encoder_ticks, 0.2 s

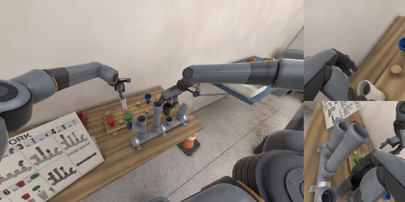R joints 99 97 -104 120 129 -44 -46, 499 -255 194, 0 0 -100, 37 93 0, 32, tips 15 23 123, 26 70 124, 6 71 124, -13 42 57. L joints 101 26 -109 47 -76 42 -148, 735 -22 182, 0 1 -100, -98 19 0, 56, tips 17 -11 124, 27 -83 125, 6 -83 125, -13 -40 66. Torso joints 651. Base. Head -19 41. Camera 129 -28 614, 71 -25 -66, -33 -94 0
3170,3157,863,3409,3517,1546,1524,32,15,23,123,26,70,124,6,71,124,-13,42,57,3194,2345,811,2579,1185,2531,369,56,17,-11,124,27,-83,125,6,-83,125,-13,-40,66,651,0,0,2048,1827,2519

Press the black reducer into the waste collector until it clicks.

3156,3189,858,3438,3509,1548,1513,17,22,66,104,24,46,116,6,49,115,-13,41,58,3193,2345,811,2577,1185,2531,367,56,17,-11,124,27,-83,125,6,-83,125,-13,-40,67,651,0,0,2048,1828,2519
